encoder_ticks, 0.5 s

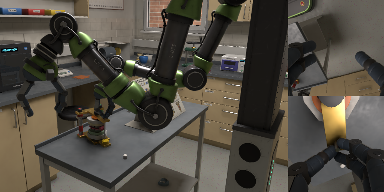R joints -29 14 90 23 -74 137, 519 61 161, 2 -5 -100, -33 -94 4, 0, tips 0 -6 146, 12 10 147, -12 4 145. L joints 32 5 133 -22 -102 -157, 388 459 333, 0 0 -100, 40 91 0, 60, tips 0 39 145, 12 -38 146, -12 -38 147. Torso joints 837. Base. Camera -229 887 590, 52 -80 -29, -83 -55 2
1719,2204,3071,2314,1206,3608,0,0,-6,146,12,10,147,-12,4,145,2411,2099,3565,1799,888,259,60,0,39,145,12,-38,146,-12,-38,147,837,0,0,2048

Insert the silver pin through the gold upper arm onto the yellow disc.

1718,2202,3067,2314,1215,3605,0,0,0,143,12,-2,142,-12,2,144,2411,2099,3565,1799,888,259,60,0,39,145,12,-38,146,-12,-37,147,837,0,0,2048
